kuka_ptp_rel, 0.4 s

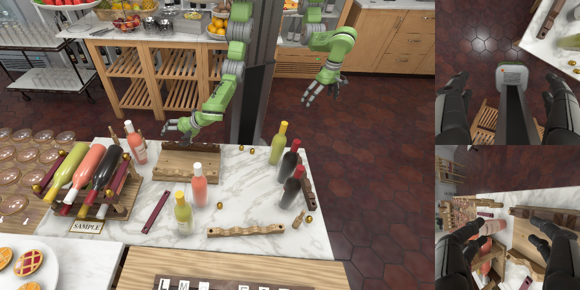R joints 39 -6 24 78 96 114 34, 260 -580 130, -45 -57 -69, 23 67 -70, 78, tips 19 -47 147, 18 47 147, -18 47 147, -18 -47 147. L joints -23 -41 85 69 119 149 -128, 382 69 238, 0 0 -100, 0 -100 0, 126, tips 18 74 147, 18 -74 147, -18 -74 147, -18 74 147. Torso joints 840. Base. Camera 976 -662 809, -64 26 -73, 37 93 0

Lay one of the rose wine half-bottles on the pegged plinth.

R: PTP_REL {A1 -0.77, A2 -0.18, A3 -0.94, A4 -2.52, A5 -2.58, A6 -6.82, A7 -8.20}
R: GRIP(78.2)
